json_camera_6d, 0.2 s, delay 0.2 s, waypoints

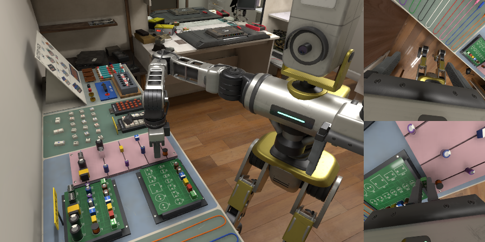R -85 107 885, 0 82 57, -15 -57 81, 13. L 264 100 404, 0 82 57, -75 -38 54, 110. Base. Camera 639, 0 -82 -57
{"right": {"position": [-0.085, 0.107, 0.885], "rotation": [-0.988, 0.084, -0.128, -0.153, -0.566, 0.810], "gripper": 0.013}, "left": {"position": [0.264, 0.100, 0.404], "rotation": [-0.660, 0.429, -0.617, -0.751, -0.380, 0.540], "gripper": 0.110}, "base": [0.000, 0.000, 0.000]}

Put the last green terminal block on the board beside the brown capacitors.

{"right": {"position": [-0.069, 0.110, 0.880], "rotation": [-0.831, 0.321, -0.454, -0.556, -0.474, 0.683], "gripper": 0.000}, "left": {"position": [0.264, 0.101, 0.404], "rotation": [-0.660, 0.429, -0.617, -0.751, -0.380, 0.540], "gripper": 0.110}, "base": [-0.001, 0.000, 0.000]}
